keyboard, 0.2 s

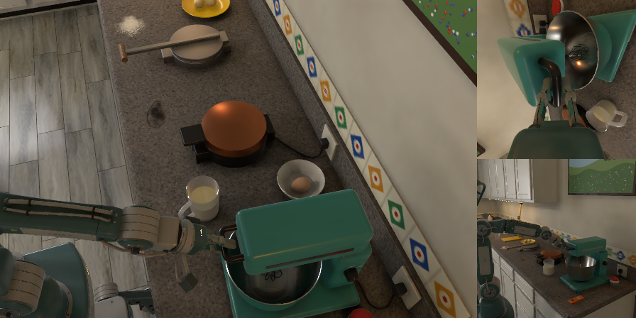R -20 840 377, 79 61 9, -59 79 -14, 13. Base. Camera 1123, 0 81 58, 100 0 0

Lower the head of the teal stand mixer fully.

> z17
